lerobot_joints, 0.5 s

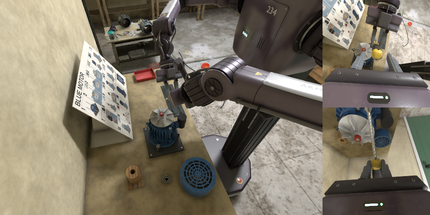R joints 71 51 -86 115 -46 8 60, 416 -4 317, -1 71 -71, -100 0 0, 26. L joints 106 61 -111 123 -41 21 80, 415 64 391, 0 -68 -74, -98 -14 12, 60. Torso joints 913. Base. Camera 570 475 821, -13 -65 -75, -97 23 -3
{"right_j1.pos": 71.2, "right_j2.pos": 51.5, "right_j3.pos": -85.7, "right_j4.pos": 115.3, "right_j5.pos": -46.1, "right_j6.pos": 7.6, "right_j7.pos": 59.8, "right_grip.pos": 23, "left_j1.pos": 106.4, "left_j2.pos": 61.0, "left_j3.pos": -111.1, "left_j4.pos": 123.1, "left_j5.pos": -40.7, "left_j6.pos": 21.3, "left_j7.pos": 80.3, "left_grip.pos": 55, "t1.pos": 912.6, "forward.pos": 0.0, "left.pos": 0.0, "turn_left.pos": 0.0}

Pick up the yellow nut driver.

{"right_j1.pos": 71.2, "right_j2.pos": 51.7, "right_j3.pos": -85.8, "right_j4.pos": 115.4, "right_j5.pos": -46.1, "right_j6.pos": 7.7, "right_j7.pos": 59.6, "right_grip.pos": 0, "left_j1.pos": 106.4, "left_j2.pos": 61.0, "left_j3.pos": -111.1, "left_j4.pos": 123.0, "left_j5.pos": -40.7, "left_j6.pos": 21.3, "left_j7.pos": 80.2, "left_grip.pos": 55, "t1.pos": 912.6, "forward.pos": 0.0, "left.pos": -0.1, "turn_left.pos": 0.0}
